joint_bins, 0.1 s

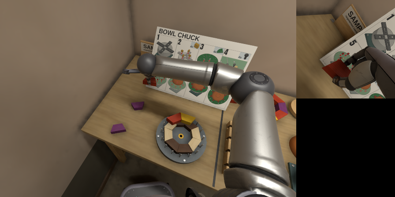R joints 95 33 81 96 -124 -81 89, 573 -65 963, 0 0 -100, 94 -35 0, 16, tips 13 19 104, 12 57 105, 5 38 53, -8 36 47. Torso joints 783. Base. Head -6 54. Camera 124 -9 1446, 58 -6 -81, -10 -100 0

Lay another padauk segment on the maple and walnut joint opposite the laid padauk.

128 128 128 128 128 128 128 4 128 128 128 128 128 128 128 128 128 128 128 128 128 120 135 116 128 128
